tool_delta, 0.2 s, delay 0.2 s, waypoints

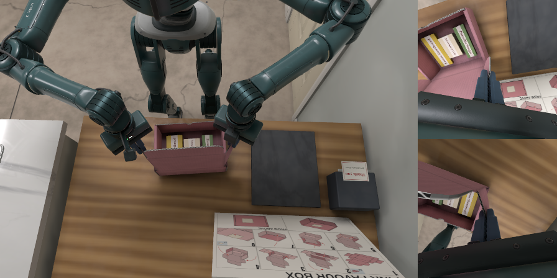R -208 727 221, 10 99 -13, -80 0 -60, 2. L 49 727 237, -7 99 -13, 88 -1 -48, 2. Base. Camera 920, -2 95 32, 100 3 0

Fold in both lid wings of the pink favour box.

R498477503490506555501 L501477503491493445502 B500500500
